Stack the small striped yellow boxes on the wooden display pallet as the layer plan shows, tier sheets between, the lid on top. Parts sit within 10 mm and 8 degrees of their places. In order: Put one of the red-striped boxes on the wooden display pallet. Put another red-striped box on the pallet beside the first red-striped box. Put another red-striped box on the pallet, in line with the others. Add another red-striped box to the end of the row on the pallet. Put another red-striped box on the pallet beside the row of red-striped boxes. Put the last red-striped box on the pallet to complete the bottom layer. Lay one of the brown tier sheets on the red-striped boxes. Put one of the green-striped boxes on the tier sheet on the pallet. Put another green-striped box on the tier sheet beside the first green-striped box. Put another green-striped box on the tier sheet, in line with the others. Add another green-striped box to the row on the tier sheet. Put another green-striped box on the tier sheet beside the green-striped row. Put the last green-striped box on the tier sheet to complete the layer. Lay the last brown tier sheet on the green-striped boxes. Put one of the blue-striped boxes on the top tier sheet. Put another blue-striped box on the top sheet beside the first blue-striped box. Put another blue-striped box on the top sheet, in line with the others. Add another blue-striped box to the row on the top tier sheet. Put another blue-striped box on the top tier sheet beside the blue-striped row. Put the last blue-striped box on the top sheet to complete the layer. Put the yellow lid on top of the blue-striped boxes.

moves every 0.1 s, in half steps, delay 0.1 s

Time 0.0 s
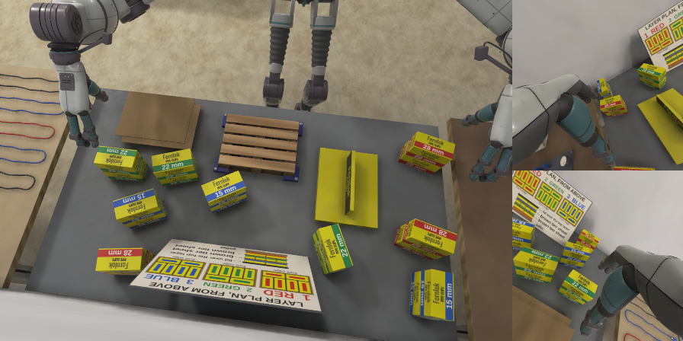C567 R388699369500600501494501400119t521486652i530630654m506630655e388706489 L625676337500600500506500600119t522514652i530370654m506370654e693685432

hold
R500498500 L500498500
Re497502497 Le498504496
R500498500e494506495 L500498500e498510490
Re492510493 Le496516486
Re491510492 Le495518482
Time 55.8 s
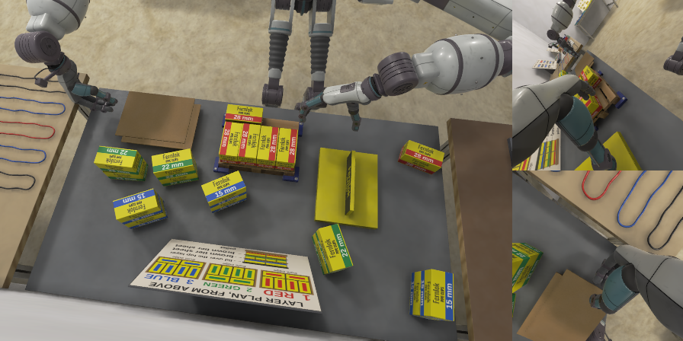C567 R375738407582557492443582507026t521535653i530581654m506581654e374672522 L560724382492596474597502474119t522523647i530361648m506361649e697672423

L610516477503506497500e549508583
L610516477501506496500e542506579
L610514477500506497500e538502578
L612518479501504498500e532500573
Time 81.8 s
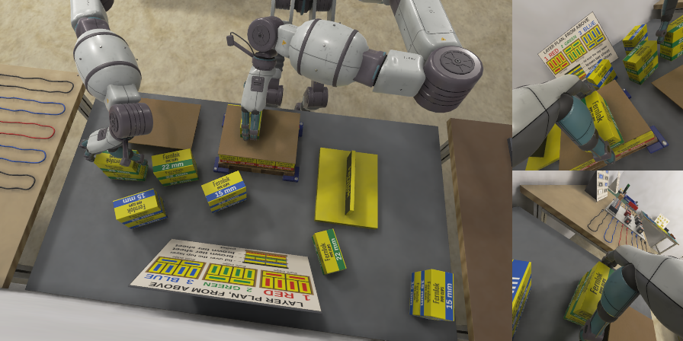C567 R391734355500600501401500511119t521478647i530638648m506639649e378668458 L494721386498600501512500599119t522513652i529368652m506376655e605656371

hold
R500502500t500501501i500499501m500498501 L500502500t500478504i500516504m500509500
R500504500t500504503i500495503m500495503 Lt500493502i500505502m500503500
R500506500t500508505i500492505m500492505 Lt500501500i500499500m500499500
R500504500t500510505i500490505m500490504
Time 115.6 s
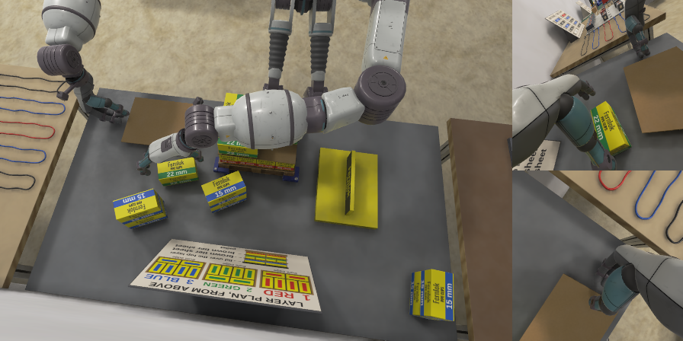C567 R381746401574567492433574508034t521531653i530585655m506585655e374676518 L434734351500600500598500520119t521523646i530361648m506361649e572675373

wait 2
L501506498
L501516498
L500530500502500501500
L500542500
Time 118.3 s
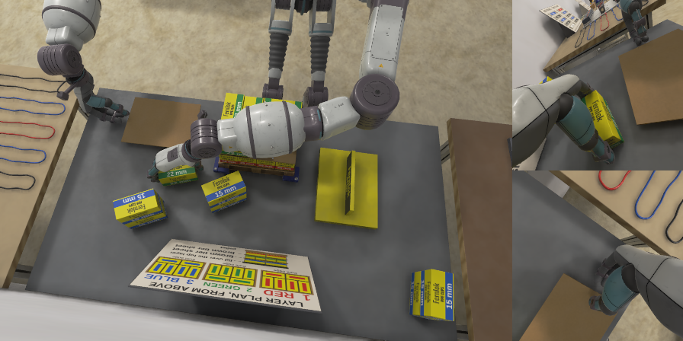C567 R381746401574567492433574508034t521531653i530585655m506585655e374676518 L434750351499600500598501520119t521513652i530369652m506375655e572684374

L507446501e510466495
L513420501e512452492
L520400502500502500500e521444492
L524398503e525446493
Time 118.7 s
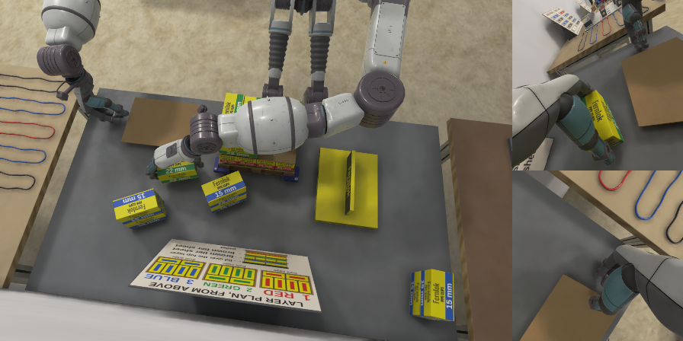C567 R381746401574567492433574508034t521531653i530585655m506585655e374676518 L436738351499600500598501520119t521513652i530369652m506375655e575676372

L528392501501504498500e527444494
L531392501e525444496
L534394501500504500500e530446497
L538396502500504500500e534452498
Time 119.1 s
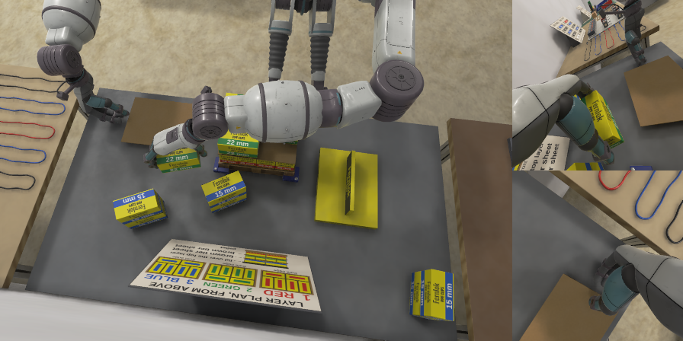C567 R381746401574567492434574508034t521531653i530585655m506585655e374676518 L442716351500600500598500518119t521513652i530369652m506375655e581664371

L551410502501506498500e547462498
L567428503501508498500e558468498
L582450503501508498500t502470504i499519504e576482498
L594466502501510498500e584494499
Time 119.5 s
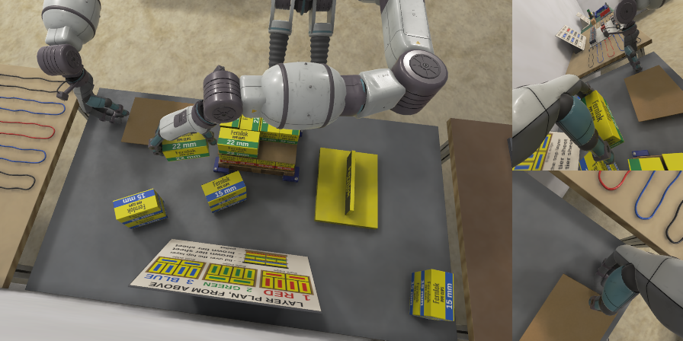C567 R381746401574567492434574508034t521531653i530585655m506585655e374676518 L454699352500600499599500513119t521513652i530369652m506375655e593658371

L605484502501512498500e592506501
L611494504503512500500e604510506
L615502505503512500500t500473504m500513500
L614502504501512498500
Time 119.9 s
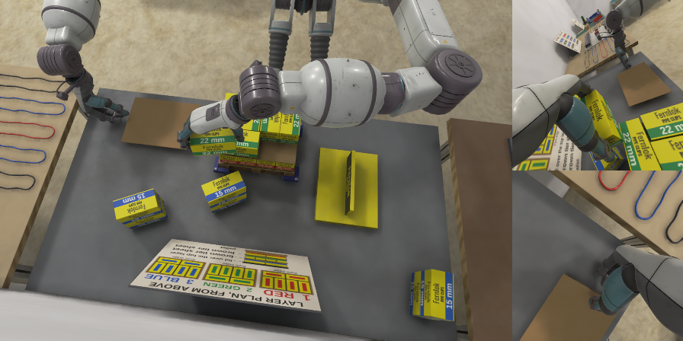C567 R381746401574567492434574508034t521531653i530585655m506585655e374676518 L475696353499600499600501505118t522510652i530369652m506375655e614660372

L614504504501512498500e596518518
L612506503501512498500e595518522
L611514504503512497500e594520527
L605526505503510497500
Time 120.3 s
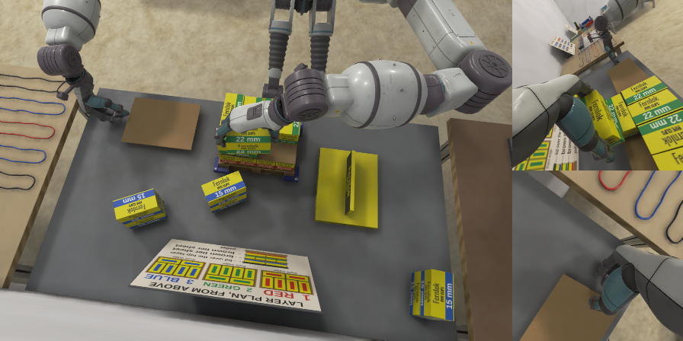C567 R381746401574567492434574508034t521531653i530585655m506585655e374676518 L498697353499600499600501497118t522511652i530370652m506375654e634664376

L592540504501510498500
L580552503501510498500
L562556502e550534522
L547552501501504498500e541524520
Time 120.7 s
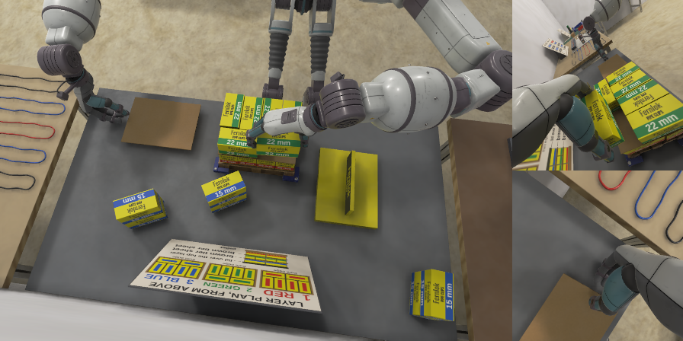C567 R381746401574567492433574508034t521531653i530585655m506585655e374676518 L516705354500600499599500490118t522511652i530370652m506375654e648672382

L528538501501504498500
L516522500
L507512501t499473504i500519505
hold
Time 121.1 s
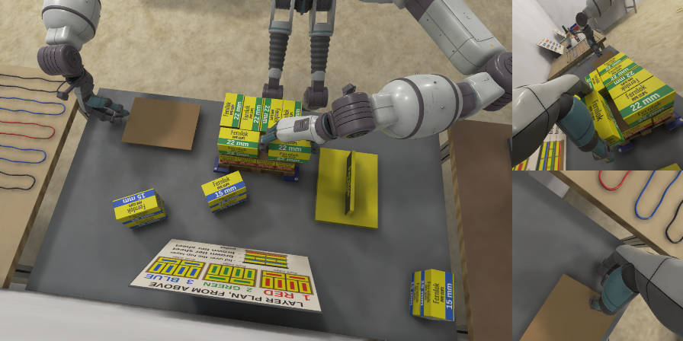C567 R381746401574567492433574508034t521531653i530585655m506585655e374676518 L522712354500600500599500488118t522511652i530370652m506375654e652674384

hold
hold
R506506500t500503500i500497500m500496500 L502504501
R513512498i500498500m500498500 L502512504499500502500
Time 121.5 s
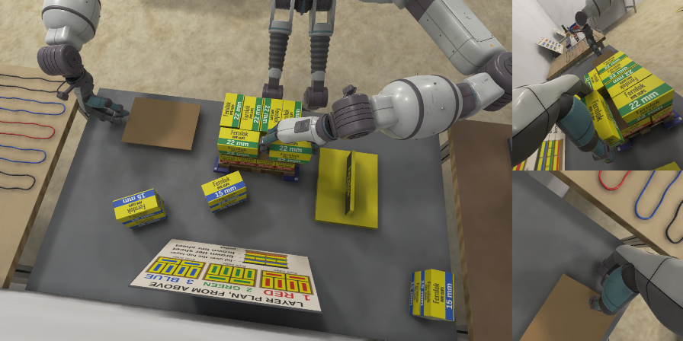C567 R382746401574567492433574508032t521532653i530584655m506584655e374676518 L522713355500600500599500488119t521511652i530369652m506375654e652675384

R524516497t501511498i500493498m500496498 L504522511499502502500
R532518496t500501500i500498500m500499500 L507528517500502503500
R535514496t500503500i500497500m500498500e500504497 L506532521
R534506495t501508498i500494499m500496499e500504497 L504530520
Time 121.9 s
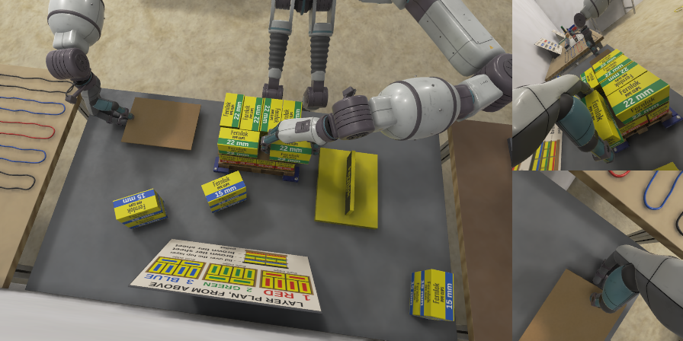C567 R387750401574567492433574508023t522537652i530580654m506581654e373676518 L523717357499600499599501487119t521511652i530369652m506375654e654677385

R527500497t500498500i500501500m500501500e500502497 L501522511
R518498497t499495501m500502501e500500497 L500510503
Rm500502501 L500506503
hold
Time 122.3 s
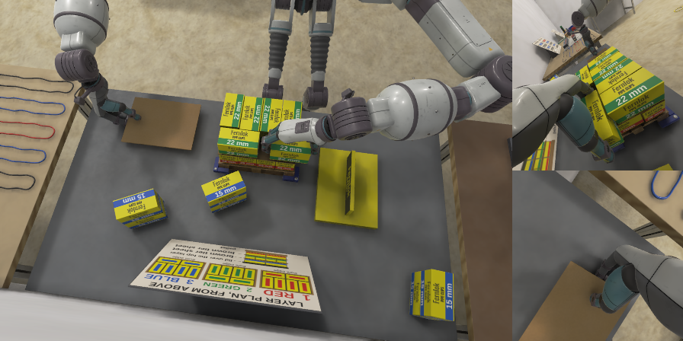C567 R392750400574567492433574508024t521536653i530580654m506581655e373676517 L523722359499600499599501487119t521511652i530369652m506375654e655680386

hold
hold
R497500500499500489500t500504500i500498500m500496500 L500500500t500487503i499510503m500506501
R492498501497500476500t500505500i500497500m500495500 L500502500t500501500i500501500m500501500
R487498502496500468500i500496500m500495500 Li500499500m500499500
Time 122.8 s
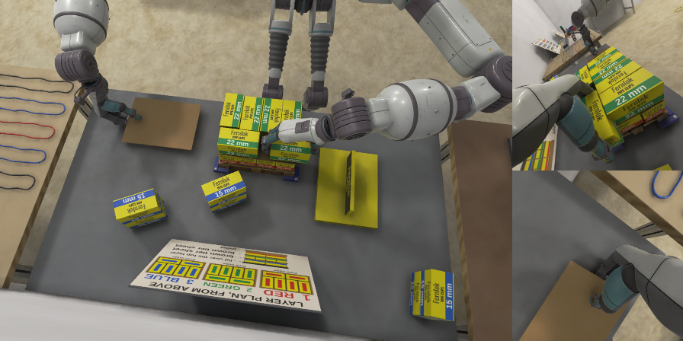C567 R392749400575565492435576508024t521536653i530580654m506580655e373676517 L523722359499600500599501487119t521512652i530368652m506375655e655680386

R485498502495500463500t500504500i500496500m500495500
R486498501495500461500t500504500i500496500m500495499 L500500500t500498501i500501500m500499500
R486498501495500461500t500504500i500496500m500494499 Lt500498501i500501500
R489498501496500465500t500504500i500496500m500495500 Lt500500501i500497497m500495499
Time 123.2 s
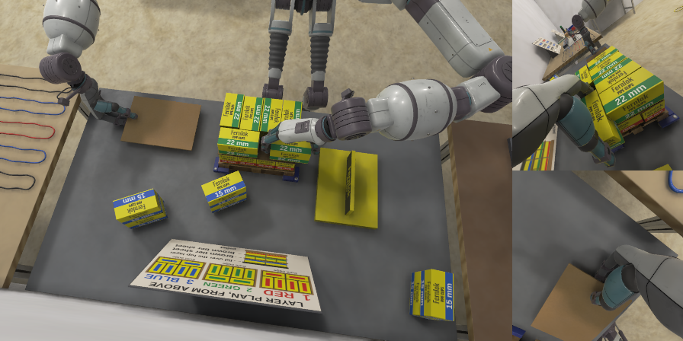C567 R390748400589544490456590505013t521541653i530575654m506573655e373676516 L523722359499600499599501487119t521517651i530365651m507373654e655681386

R490498502498500472500t500504500i500496500m500496500 L500498500t500505498i500491493m500490497
R493498502499500483500t500504500i500496500m500496500 L500488500499500502500t501507496i500489491m499490496
Rt500504500i500496500m500495500 L500478500500500506500t501506497i500493496m499495498
Rt500499500i500496500m500501500 L504470498503500518500t500502498i500499500m500500499e524506515
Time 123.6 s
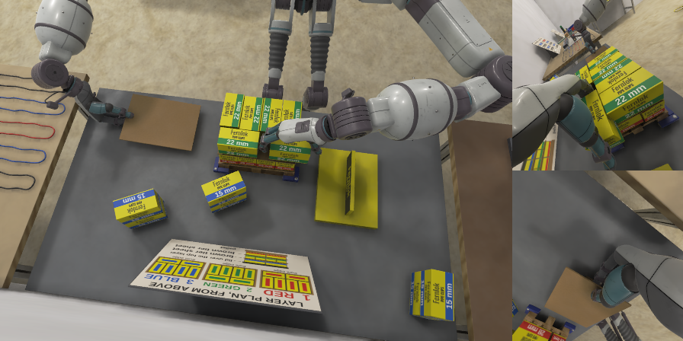C567 R388747400596525489476597504002t522546653i530570654m506567655e373676513 L523720359498600499599501487119t521524648i530356643m506362651e656680386

R502500501500500500500t500503499i500499499m500500499e502510501 L508470497505500528500t500499500i499502503m500501500
R503494500500500494500t501509497i500497498m500498498e500506500 L504472495505500531500t500496501i500503503
R501486498498500487500t501514496i500495498m500494498e500504494 L495482496504500525500i500503502
R501476498497500476500t501514496i500493498m500494498 L479490500502500515500i500503502
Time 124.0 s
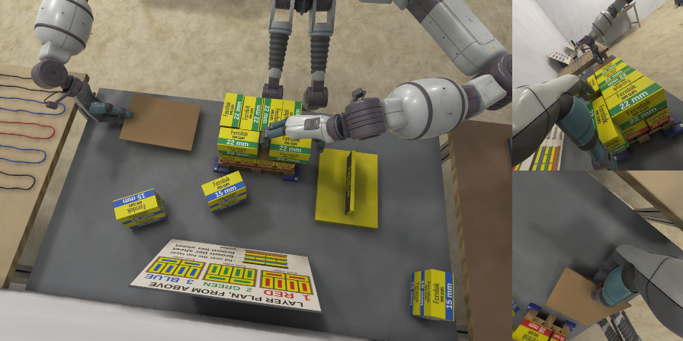C567 R388746401597522489478598503000t522548653i530569654m506568654e373677513 L523714359481598502597520487119t522522648i530357646m506363651e662685390

R504464498497500470500t501512496 L469498502502500507500i500503502
R514452496497500473500t501513496i500492497 L462500504i500503502
R525440493497500479500 L463500505i500503502
R540426490498500485500 L466500505i500503502
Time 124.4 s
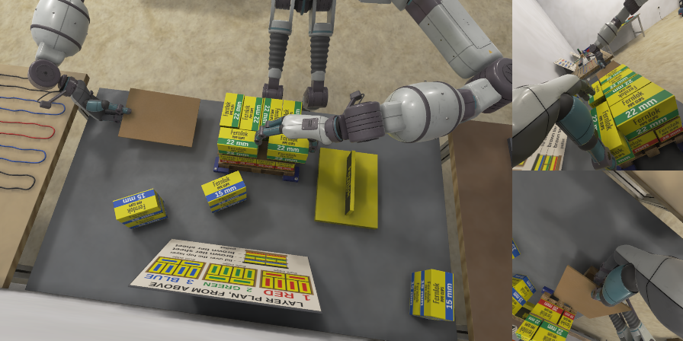C567 R390739400599506489494600501000t522548653i530568654m506566654e373676512 L518714359476597503596524488119t521522648i530360648m506363651e659687389

R550416488498500490500e502508515 L473498503
R559412488e502510515 L489490501t500498500
R563412486e502506513 L504480498
R570422484e500502503 L505456491498496499500
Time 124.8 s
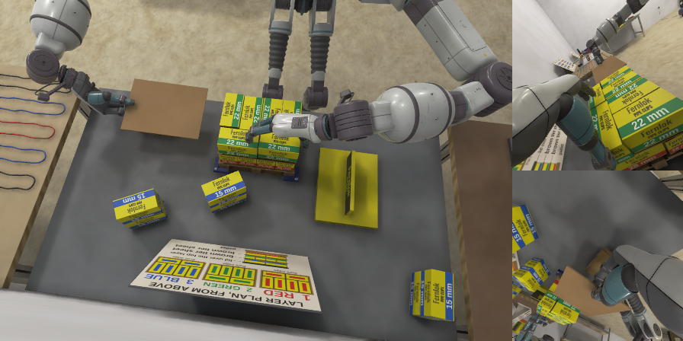C567 R401720397599499489501600500000t522548653i530568654m506567654e373678516 L513712360476597503596524488119t521520648i530363650m506363651e655686386

R580436482 L495440485500492497500e489452488
R588454479500500497500 L470440474500486494500t500501500
R593468476 L448456462499480492500
R602486475 L427486452501474487500
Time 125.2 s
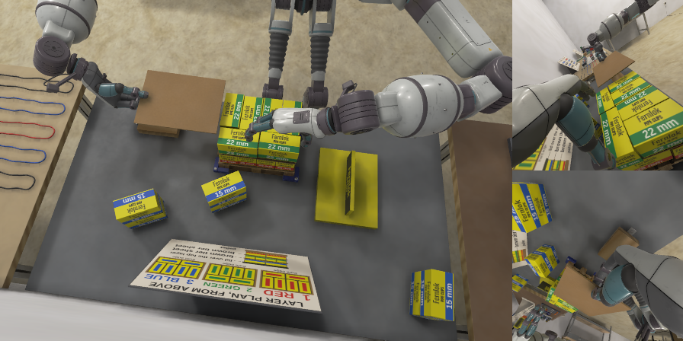C567 R418707393599499489501600500000t522548653i530568654m506567654e373677515 L510701356479598501598521494119t521520648i530363650m506363651e649676382

R606494473e497492473 L416510445499468486500
R609498473e496494468 L411532441499466486500
R607498475500500497500e496492465 L411546441499466486500
R606500476 L413558442501468487500
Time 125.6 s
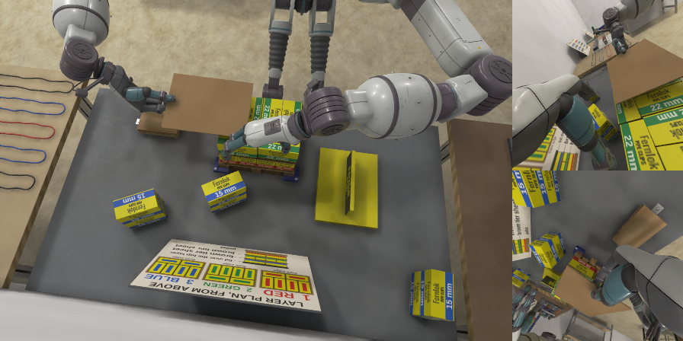C567 R437706388599498489502600500000t522548653i530568654m506567654e372675510 L495703345488599499598512513119t521520648i530363650m506363651e636670377

R601500477 L417560446501470487500
R587502480 L430556452501474490500e410492482
R568500483 L444544461499478492500
R547500488 L461528474498484496500
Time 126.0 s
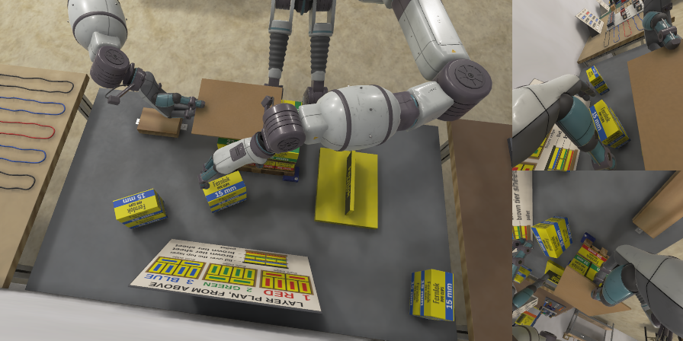C567 R460706383599497489503600500000t522548653i530568654m506567654e371672499 L478716333498600501593501536119t521520648i530363650m506363651e611667371

R528500493 L476516485497490497500
R513502498 L489510491
hold
L499502502
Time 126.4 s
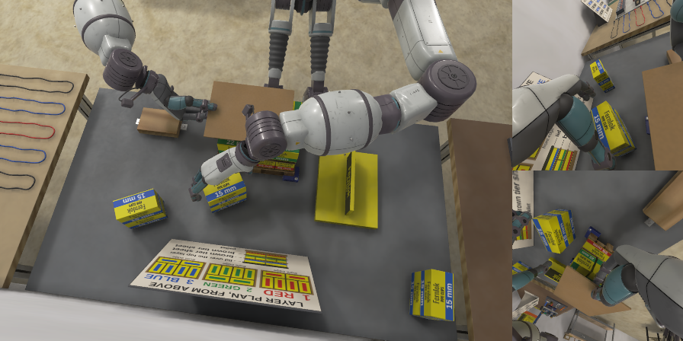C567 R465706382599497489503600500000t522548653i530568654m506567654e371671497 L474719330500600500591500541119t521520648i530363650m506363651e607667371

hold
hold
hold
R500506500497500500500
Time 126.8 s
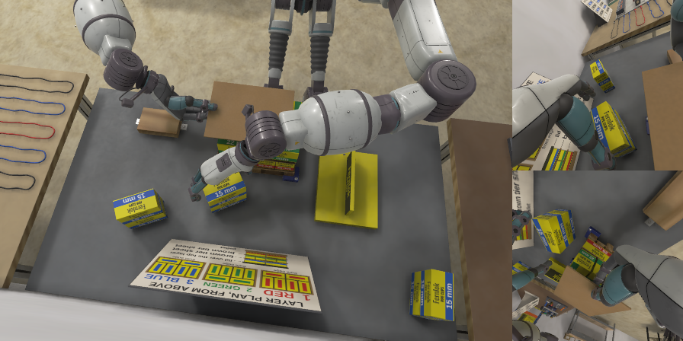C567 R465706382599497489503600500000t522548653i530568654m506567654e371671497 L473719330500600499591500541119t521520648i530363650m506363651e607667371

R499514502494502500500
R499526502492502501500
R496534502490502499500
R497538500493500499500
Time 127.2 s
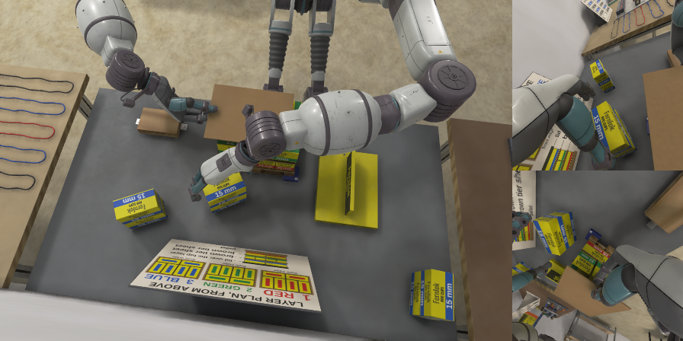C567 R465709382599497488502600495000t522548653i530568654m506567654e371672499 L474719330500600499591500541119t521520648i530363650m506363651e607667371

R500536500
R500530500
R500522500
hold
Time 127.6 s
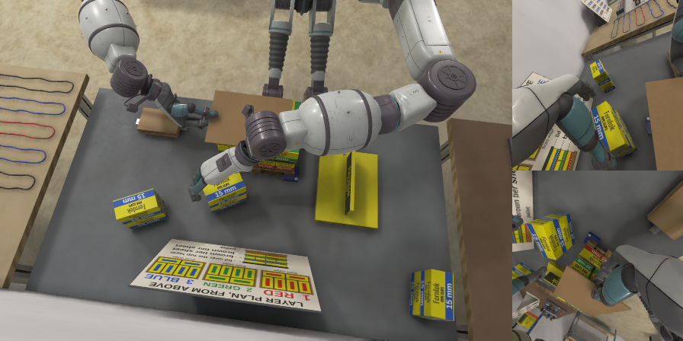C567 R464717382599496488503600493000t522548653i530568654m506567654e371672499 L474719330500600499591500541119t521520648i530363650m506363651e607667371

hold
hold
Rt500507498i500497499m500497499 L500506500t500502499i500498499m500498499
Rt501500500i500499500m500499500 L500516500
Rt500499500i500501500m500501500 L500532500t500502499m500498499
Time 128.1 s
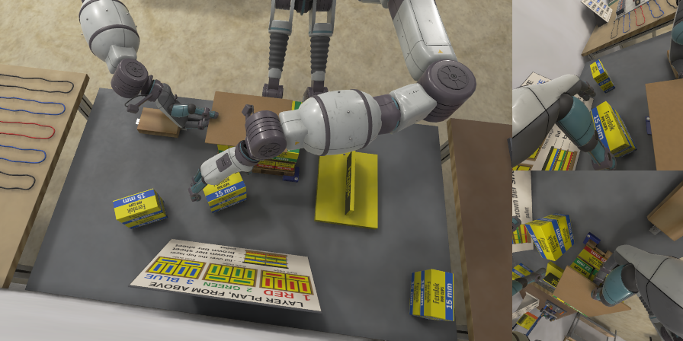C567 R465717382599496488503600493000t522547653i530568654m505567655e371672499 L473719330500600499591500541119t521521647i530362649m506362650e607668371

L500542500503500500500
Rt500500499i500501500m500501500 L500552500e502524501
Rt500499500i500501500m500502500 L500552500
Rt500495500i500505500m500506500 L500538500
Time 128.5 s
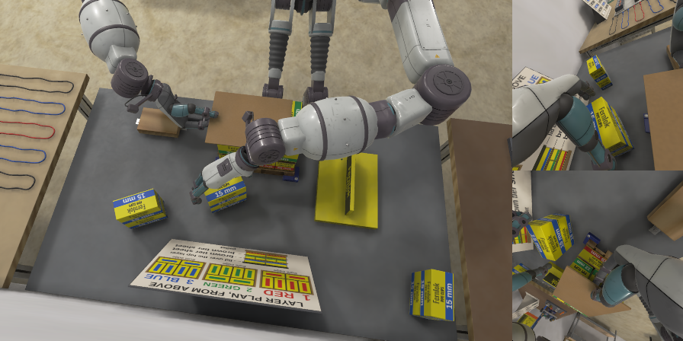C567 R465717382599496488503600493003t522546653i530569654m505568655e371672499 L474727330500600501591499541119t522523647i530361649m506361650e607672371

Rt500492500i500510500m500510500 L500526500
Rt500490500i500511500m500511500 L500512500
R499500502
R490500502503502500500t500497500i500502500
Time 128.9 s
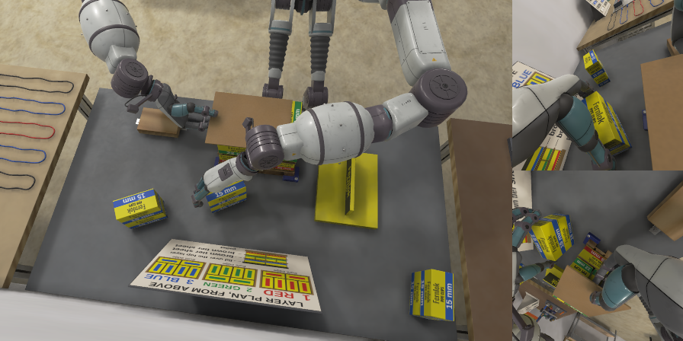C567 R465717382599496488503600493023t522536653i530580654m505579655e371672499 L473733331500600501591499541119t522523647i530361649m506361650e607675371

R479500503
R466500502506504500500
R462500504508504499500
R468490504509504508500
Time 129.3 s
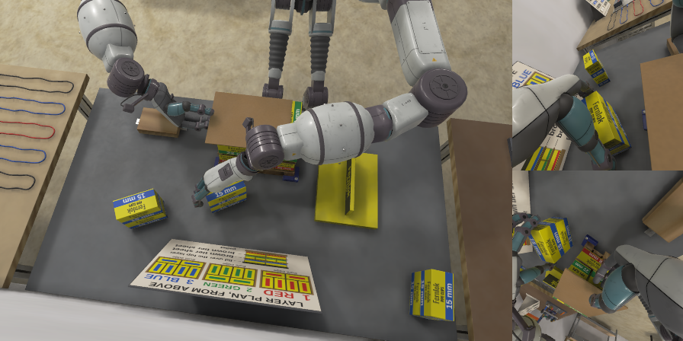C567 R460717383599497486503600497026t522535653i530581654m505581655e372672502 L474733331500600500591500541119t522523647i530361649m506361650e607675371

R480478501508502515500
R498466499507500522500
R513464498504500525500
R525474496503500518500
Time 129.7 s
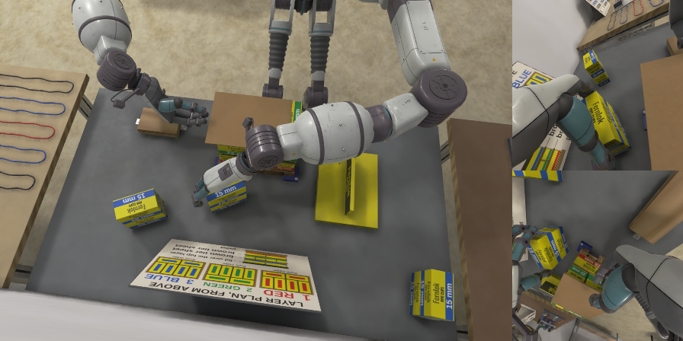C567 R456713383598509485492600502026t522535653i530581654m505581655e372671501 L473733331500600500591499541119t522523647i530361649m506361650e607675371

R531490495
R532500496
R532500496
R532500496
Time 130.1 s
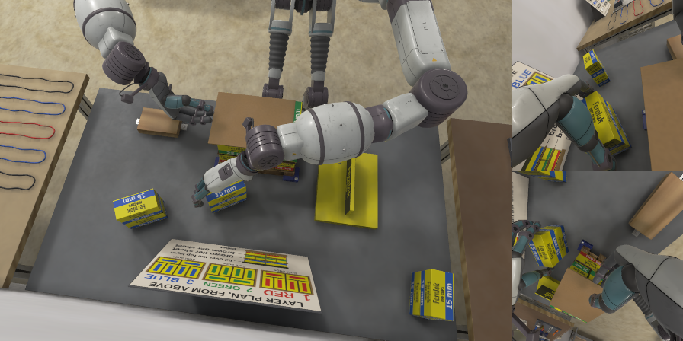C567 R462711382598515485486599503026t522535653i530581654m505581654e371670498 L474733330500600500591499541119t522523647i530361649m506361650e607675371

R524498497
R506496500
R484490500499500502500
R466478497500498506500
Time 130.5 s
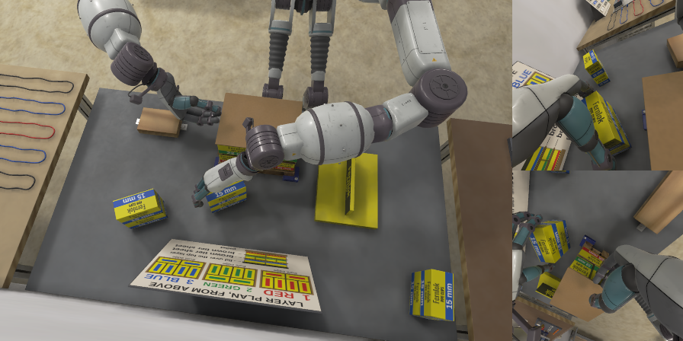C567 R466710382598515485486599503026t522535653i530581654m505581654e371670496 L474733330500600500591500541119t522523647i530361649m506361650e607675371

R455468490502496513500
R452468476503494521500
R452476463503492527500
R456488450504490532500e504466432 Le500502500
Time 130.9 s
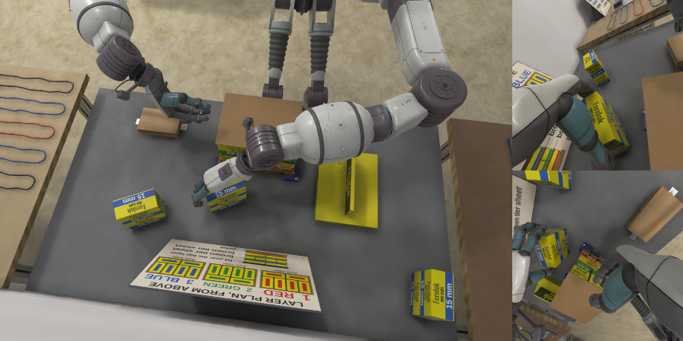C567 R456705379596525488475597503026t522535653i530581654m505581654e372668492 L473733331500600500591500541119t522523647i530361649m506361650e607675371

R458502442504488535500
R458506436503486540500
R461510439502486537500
R467510447501488533500
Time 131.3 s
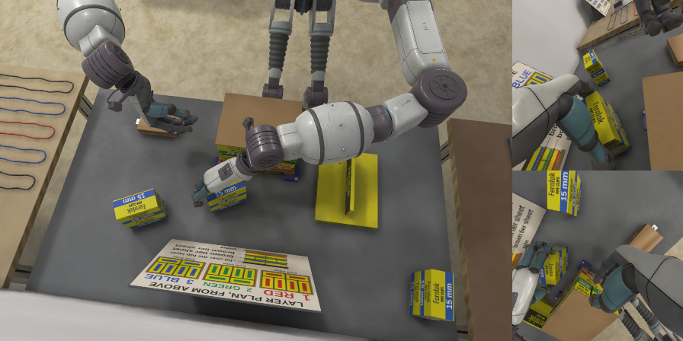C567 R448706369589545495455589503026t522535653i530581654m505581654e373662480 L473733331500600500591499541119t522523647i530361649m506361650e607675371

R473508458500492527500
R483506471498494520500
R489504482499496513500
R494502492
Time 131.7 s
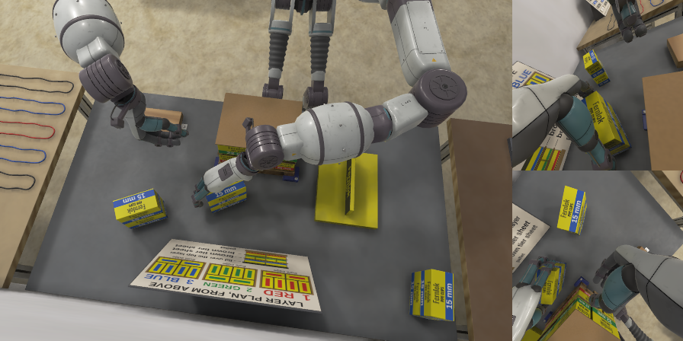C567 R442708360579561502439579499026t522535653i530581654m505581654e376657468 L473733330500600500591499541119t522523647i530361649m506361650e607675371

hold
hold
hold
R497500495499498504500t500497500i500504501m500503500e504488493 L500502500t500496502i500505502m500504502
R493502486499498507500t500493500i500507501m500507500 L500504500t500493504i500509504m500508504
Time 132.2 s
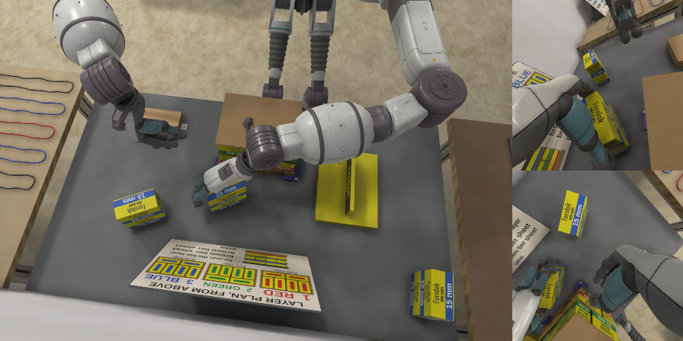C567 R441708360578563502437578499026t522535653i530581654m505581654e376656467 L473733331500600500591499541119t522523647i530362649m506361650e607675371

R487502475501496514500t500490500i500510500m500510500 L500506500t500490505i500511505m500510504
R479506466500492521500t500489500i500510500m500511500 L500506500t500490505i500510504m500511503
R472506454499490528500t500489500i500511500m500510500 Lt500501499i500497499m500511501
R465510446497488534500t500489500i500511500m500510500 L501506498m500510501
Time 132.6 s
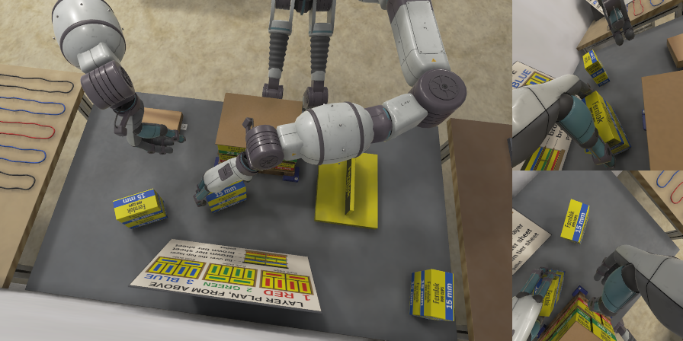C567 R437709354570571505429570495050t522523653i530593655m505594655e379652460 L473734331500600500591500541119t521518650i530367652m506374654e607676371

R462510437495486539500t500489500i500511500m500510500 Lt500497501i500501500m500499500
R460510436494486540500t500489500i499510500m500511500e529468443 Lt500484505i499509503m500502501
R462510437494488540500t500489500i499510500m501511500 L500502500t500472507i499517505m500506501
R462510437491488540500t500489500i500510500m501511500 Lt501464506i499521505m500512500
